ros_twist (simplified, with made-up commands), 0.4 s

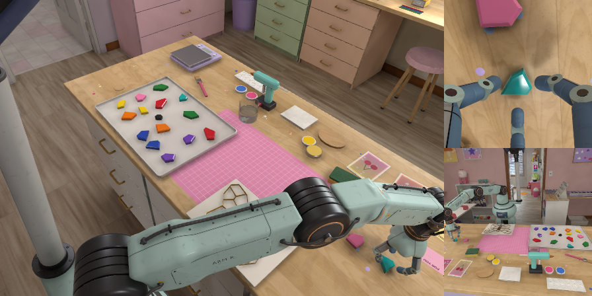R 605 -308 38, -1 0 -100, 75 -66 0, 48, tips 0 -32 147, 28 16 147, -28 16 146. Base. Camera -42 -287 891, 48 52 -71, 75 -66 2

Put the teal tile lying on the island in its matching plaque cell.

twist: {linear: {x: 0.002, y: -0.001, z: -0.026}, angular: {x: 0.00, y: 0.00, z: 0.00}}
gripper: {position: 0.039}
thumb: {thumb_x: 0.000, thumb_y: 0.017, thumb_z: 0.000}
index: {index_x: -0.010, index_y: -0.005, index_z: 0.000}
middle: {middle_x: 0.010, middle_y: -0.005, middle_z: 0.000}
cmd_vel: {linear: {x: 0.000, y: 0.000}, angular: {z: 0.000}}
